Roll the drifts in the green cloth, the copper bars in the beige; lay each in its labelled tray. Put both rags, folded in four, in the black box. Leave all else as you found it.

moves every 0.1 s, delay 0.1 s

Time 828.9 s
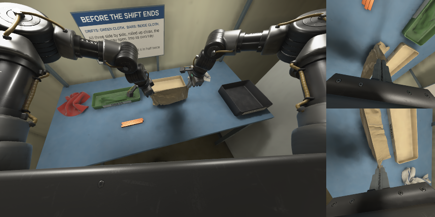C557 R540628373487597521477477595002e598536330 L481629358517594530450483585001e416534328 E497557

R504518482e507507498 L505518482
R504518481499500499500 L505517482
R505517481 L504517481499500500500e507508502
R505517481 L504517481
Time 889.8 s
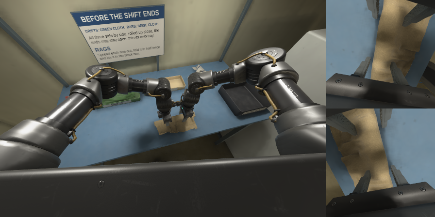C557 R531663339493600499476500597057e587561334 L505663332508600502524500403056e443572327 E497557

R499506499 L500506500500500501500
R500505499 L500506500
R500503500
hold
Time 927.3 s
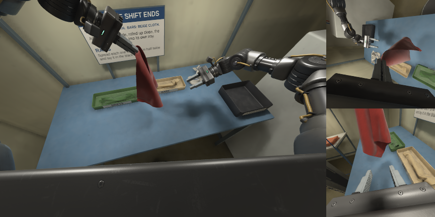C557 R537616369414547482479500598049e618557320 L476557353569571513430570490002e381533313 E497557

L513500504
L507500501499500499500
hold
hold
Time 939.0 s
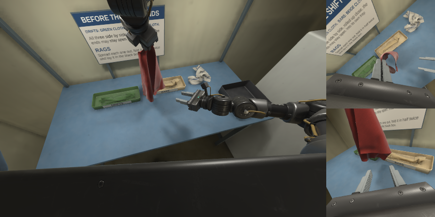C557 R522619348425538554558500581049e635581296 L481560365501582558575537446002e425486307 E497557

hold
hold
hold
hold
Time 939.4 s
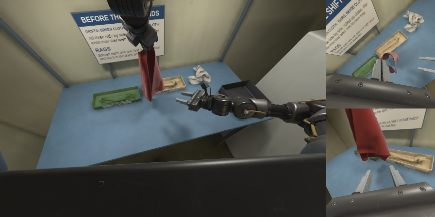C557 R522619348425538554558500581049e635581296 L481560365501582558575537446002e425486307 E497557

hold
hold
hold
hold
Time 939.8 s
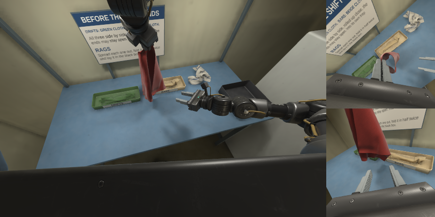C557 R522619348425538554558500581049e635581296 L481560365501582558575537446002e425486307 E497557

hold
hold
hold
hold
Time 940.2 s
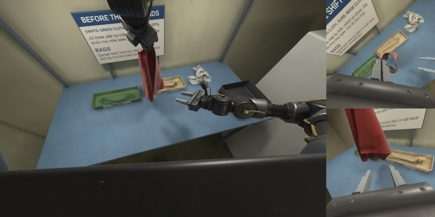C557 R522619348425538554558500581049e635581296 L481560365501582558575537446002e425486307 E497557

hold
hold
hold
hold
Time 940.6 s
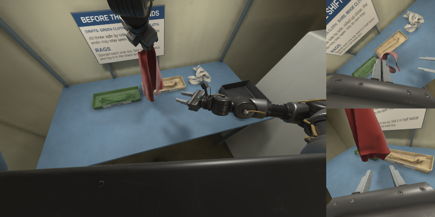C557 R522619348425538554558500581049e635581296 L481560365501582558575537446002e425486307 E497557

hold
hold
hold
hold
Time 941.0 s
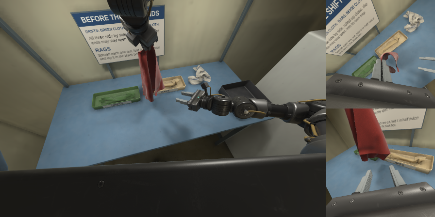C557 R522619348425538554558500581049e635581296 L481560365501582558575537446002e425486307 E497557

hold
hold
hold
hold
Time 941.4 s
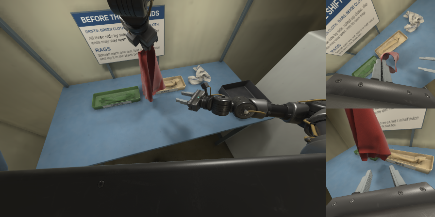C557 R522619348425538554558500581049e635581296 L481560365501582558575537446002e425486307 E497557

hold
hold
L497500500499497503500
L494500500497495507500e522490494
L493500500497494509500e529486489
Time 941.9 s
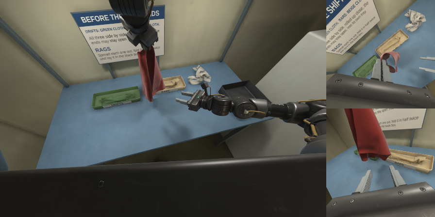C557 R522619348425538554558500581049e636581296 L480560365495583556575540448002e430485306 E497557

L494500499498493509500e531487488
L494501499498493509500e531490489
L493500500497494509500e529494492
L492500500497494509500
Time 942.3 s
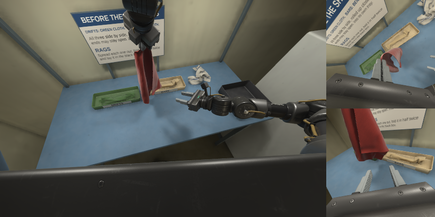C557 R522619348425538554558500581049e635581296 L477560365479583552574548453002e442480302 E497557

L492500500498494509500
L492500500498494509500e522507503
L494500500497494509500
L493500500497493509500
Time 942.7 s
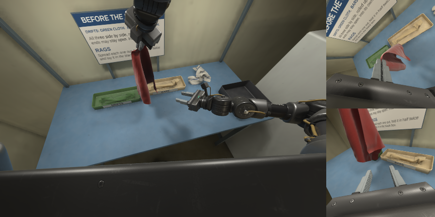C557 R522619348425538554558500581049e635581296 L474560365464581546571556457002e451483302 E497557

L493500500498493509500
L493500499498494509500
L493500499498494509500
hold
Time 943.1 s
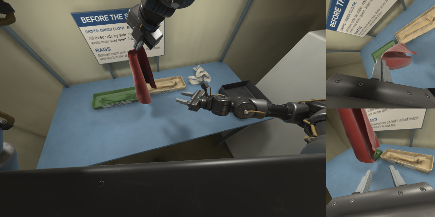C557 R522619348425538554558500581049e635581296 L471559365450577539567563462002e461486302 E497557

L499500500500499502500
hold
hold
hold
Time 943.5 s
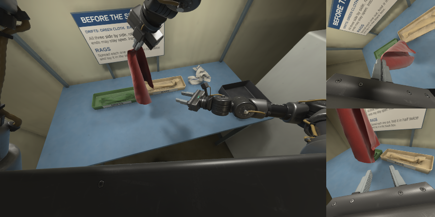C557 R522619348425538554558500581049e635581296 L471559365448576538567564462002e463487302 E497557

hold
hold
hold
hold
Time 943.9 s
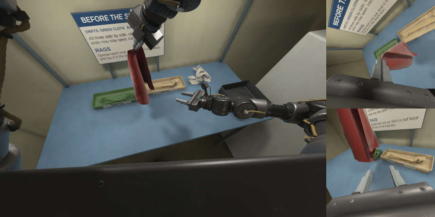C557 R522619348425538554558500581049e635581296 L471559365448576538567564462002e463487302 E497557

hold
hold
hold
hold
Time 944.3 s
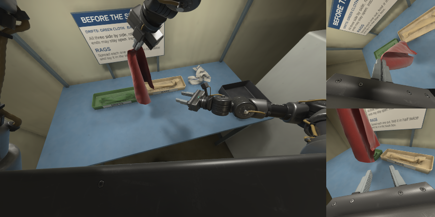C557 R522619348425538554558500581049e635581296 L471559365448576538567564462002e463487302 E497557

hold
hold
hold
hold
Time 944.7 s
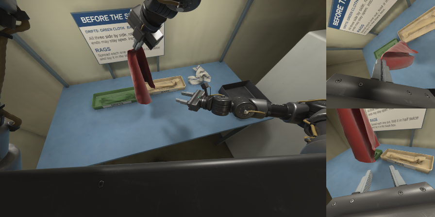C557 R522619348425538554558500581049e635581296 L471559365448576538567564462002e463487302 E497557

hold
hold
hold
hold
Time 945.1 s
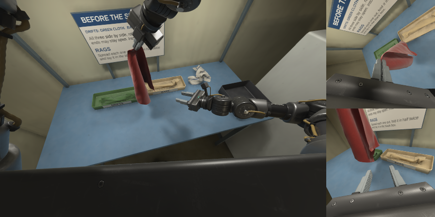C557 R522619348425538554558500581049e635581296 L471559365448576538567564462002e463487302 E497557

hold
hold
hold
hold
